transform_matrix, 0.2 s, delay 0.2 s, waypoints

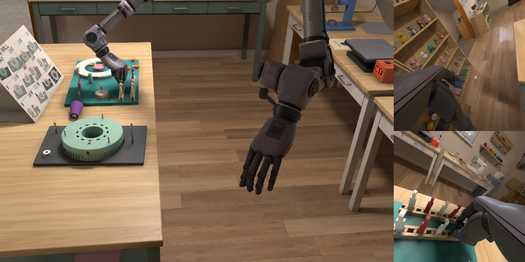R 135 -542 74, -4 5 -100, -32 95 5, 0, tips 14 39 124, 21 54 125, 5 44 68, -11 40 60, -27 38 55. L 592 424 327, 0 0 -100, -100 0 0, 96, tips 15 12 123, 26 -105 124, 5 -106 125, -16 -106 122, -40 -102 103. Base. Camera 1310 769 947, -67 -50 -55, -61 79 3
right matrix: -0.946 -0.321 -0.036 0.135 -0.322 0.946 0.045 -0.542 0.020 0.054 -0.998 0.074; gripper: 0.000; thumb: 0.014 0.039 0.124; index: 0.021 0.054 0.125; middle: 0.005 0.044 0.068; ring: -0.011 0.040 0.060; little: -0.027 0.038 0.055
left matrix: 0.000 -1.000 0.000 0.592 -1.000 0.000 0.000 0.424 0.000 0.000 -1.000 0.327; gripper: 0.096; thumb: 0.015 0.012 0.123; index: 0.026 -0.105 0.124; middle: 0.005 -0.106 0.125; ring: -0.016 -0.106 0.122; little: -0.040 -0.102 0.103
base: 0.000 0.000 0.000

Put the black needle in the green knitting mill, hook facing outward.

right matrix: -0.944 -0.328 -0.039 0.135 -0.330 0.943 0.037 -0.543 0.024 0.048 -0.999 0.100; gripper: 0.001; thumb: 0.016 0.049 0.121; index: 0.020 0.045 0.121; middle: 0.005 0.044 0.065; ring: -0.011 0.041 0.057; little: -0.027 0.039 0.052
